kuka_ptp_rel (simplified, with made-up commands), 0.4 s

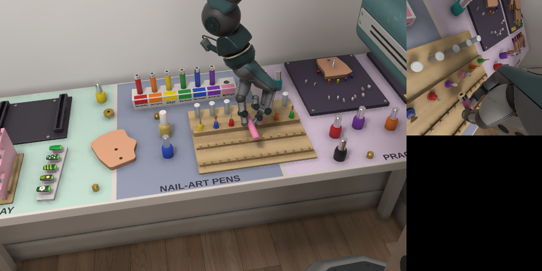R joints -51 68 97 42 127, 282 307 63, -40 26 -88, 6 -95 -31, 2, tips 15 34 124, 17 57 125, 7 44 67. Torso joints 825. Base. Camera -391 500 674, 72 -9 -68, -17 -98 -5

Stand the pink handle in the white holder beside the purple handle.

PTP_REL {A1 6.38, A2 -7.71, A3 15.20, A4 -32.03, A5 -13.90}
GRIP(0.0)
SET_middle({middle_x 0.0, middle_y 1.1, middle_z -3.0})
